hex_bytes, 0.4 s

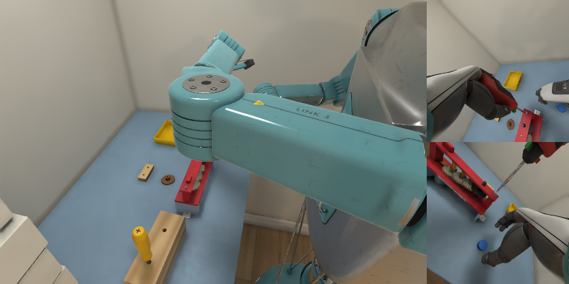R 58 584 698, 0 100 0, -98 0 21, 70, tips 15 4 125, 24 89 125, 7 89 125. L -36 388 649, -2 100 5, 66 5 -75, 36, tips 15 -18 124, 24 -68 126, 6 -68 126. Base. Camera 657, 0 63 77, 100 0 0

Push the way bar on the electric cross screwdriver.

8008008008008008004368008008008008008008008008008087EE828800800800C8B800800800800800800800800800800800800
